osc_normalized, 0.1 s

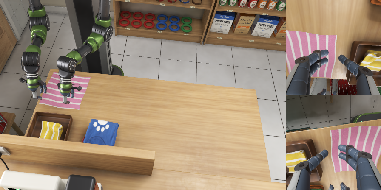R 573 -76 103, -2 6 -100, -100 -2 2, 25, tips 0 -22 146, 12 21 147, -12 21 147. L 570 85 102, -1 -6 -100, 100 2 -1, 25, tips 0 22 146, 12 -21 147, -12 -21 147. Base. Camera 1303 588 1356, -55 -6 -83, -17 99 4

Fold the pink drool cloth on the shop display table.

[-0.053, -0.012, -0.015, 0.000, 0.000, 0.000, 0.60, 0.000, 0.000, 0.000, 0.000, 0.000, 0.000, 0.000, 0.000, 0.000, -0.047, 0.011, -0.016, 0.011, 0.001, -0.003, 0.59, 0.000, 0.000, 0.000, 0.000, 0.000, 0.000, 0.000, 0.000, 0.000, 0.000, 0.000, 0.000]
